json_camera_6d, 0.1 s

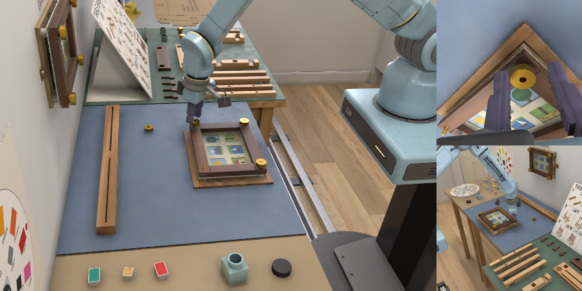R -70 -71 1118, -16 84 52, 42 -42 81, 34. Base. Camera 640, 6 -82 -56
{"arm": {"position": [-0.070, -0.071, 1.118], "rotation": [-0.894, -0.349, 0.280, 0.417, -0.421, 0.806], "gripper": 0.034}, "base": [0.000, 0.000, 0.000]}

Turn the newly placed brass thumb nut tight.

{"arm": {"position": [-0.072, -0.077, 1.124], "rotation": [-0.880, -0.403, 0.252, 0.409, -0.374, 0.832], "gripper": 0.034}, "base": [0.000, 0.000, 0.000]}
